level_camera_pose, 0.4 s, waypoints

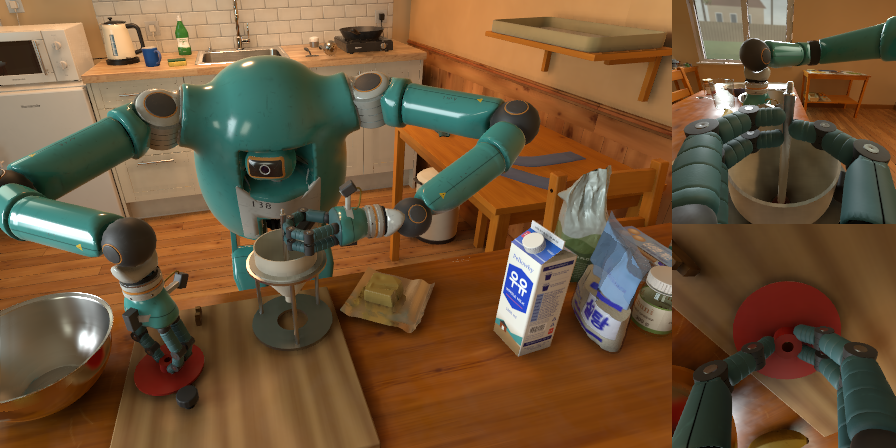R -306 568 537, 1 100 0, 93 -1 -37, 17, tips 0 -16 145, 12 17 146, -12 20 146. L -103 387 648, -98 -2 -19, -19 1 98, 3, tips 0 13 129, 12 -7 131, -12 -7 130. Base. Camera 609, -1 50 87, 100 3 0
R423642384501600500593499463017t500500500i500500500m500500500 L474597412402498481481501598003t500500500i500500500m500500500 B500500500

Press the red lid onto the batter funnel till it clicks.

R425631385501600500592499462004t500520491i500485494m500484495 L474597412402498481481501598008t500503500i500497500m500497500
